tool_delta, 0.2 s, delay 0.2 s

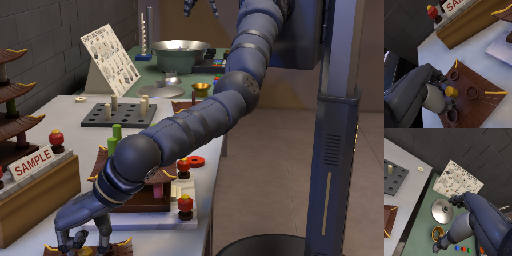R 36 224 1893, 0 100 0, -95 0 32, 96, tips 15 -12 123, 21 106 124, 4 106 125, -13 107 122, -28 104 102. L -185 497 743, 0 100 0, 99 0 -17, 21, tips 15 -21 124, 15 -72 126, 6 -43 74, -10 -41 66, -21 -39 60. Base. Camera 540, 0 34 94, 100 0 0

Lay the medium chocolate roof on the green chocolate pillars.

R500500500 L500500500500500500489t500493500i500509500m500500500r500500500l500500500 B500500500
